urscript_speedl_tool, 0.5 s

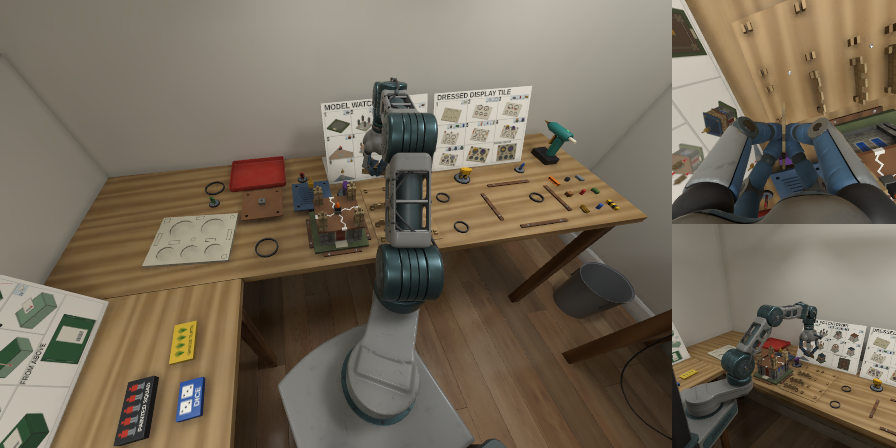R 140 585 747, 0 100 -1, -80 -1 -61, 7, tips 0 -13 157, 12 0 157, 0 12 157, -13 0 156. Base. Camera 706, 0 76 65, 100 0 0

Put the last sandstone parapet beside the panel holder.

speedl(in_tool([-0.004, -0.038, 0.123, 0.00, 0.01, -0.53]), a=5)
rq_move(255)
set_thumb([0.000, 0.000, 0.000])
set_index([0.000, 0.000, 0.000])
set_middle([0.000, 0.000, 0.000])
set_ring([0.000, 0.000, 0.000])
set_base([0.000, 0.000, 0.000])
